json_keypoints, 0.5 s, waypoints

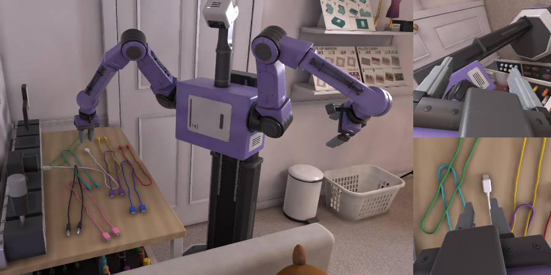R 289 -549 79, -9 -31 -95, -96 29 0, 29. L 34 438 304, -48 -57 -67, 69 24 -69, 94. Base. Camera 1177 722 675, -77 -53 -36, -59 81 5
{"right": {"points": [300.6, -511.5, 192.9, 312.6, -556.0, 79.5, 266.0, -542.0, 79.5]}, "left": {"points": [91.3, 505.6, 385.0, 73.5, 451.5, 265.0, -4.8, 424.0, 343.2]}, "base": [0.0, 0.0, 0.000]}

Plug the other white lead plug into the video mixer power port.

{"right": {"points": [281.7, -537.1, 132.2, 291.7, -582.0, 18.7, 245.7, -566.3, 18.9]}, "left": {"points": [91.2, 505.6, 385.0, 73.4, 451.5, 265.0, -4.9, 424.1, 343.1]}}
